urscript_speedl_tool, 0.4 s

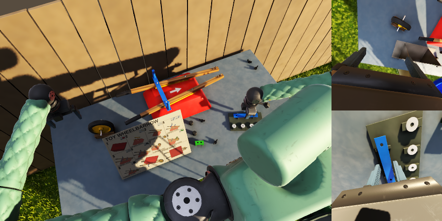R 394 1269 683, 0 100 1, -1 1 -100, 36. L -519 900 483, 0 100 0, 94 0 35, 110. Base. Camera 1303, -7 87 50, 100 8 0

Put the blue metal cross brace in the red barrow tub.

speedl(in_tool([0.001, 0.000, 0.012, 0.00, 0.00, 0.00]), a=5) # right
rq_move(171) # right
speedl(in_tool([0.000, 0.000, 0.000, 0.00, 0.00, 0.00]), a=5) # left
rq_move(0) # left
set_base([0.000, 0.000, 0.000])
